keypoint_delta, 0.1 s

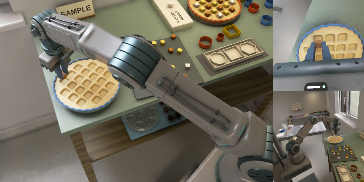R -258 759 623, -1 100 0, 55 1 83, 16. Camera 829, 0 81 58, 100 -1 0

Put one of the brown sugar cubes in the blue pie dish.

R499514499503500504498500497
